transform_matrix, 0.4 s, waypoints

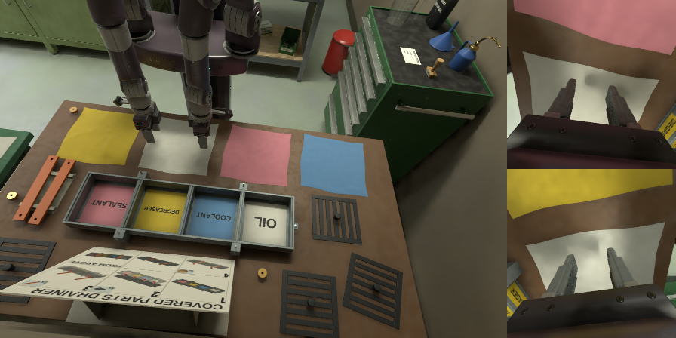R 337 -99 49, 1 0 -100, -100 0 -1, 50. L 332 93 50, -1 0 -100, 100 1 -1, 50. Base. Camera 916 264 812, -53 2 -85, -9 99 8
right matrix: -0.001 -1.000 0.005 0.337 -1.000 0.001 0.001 -0.099 -0.001 -0.005 -1.000 0.049; gripper: 0.050
left matrix: -0.009 1.000 -0.006 0.332 1.000 0.009 0.001 0.093 0.001 -0.006 -1.000 0.050; gripper: 0.050
base: 0.000 0.000 0.000

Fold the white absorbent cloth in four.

right matrix: -0.001 -1.000 0.006 0.337 -1.000 0.001 0.001 -0.091 -0.001 -0.006 -1.000 0.025
left matrix: -0.009 1.000 0.001 0.332 1.000 0.009 0.001 0.085 0.001 0.001 -1.000 0.026; gripper: 0.053
base: 0.000 0.000 -0.001
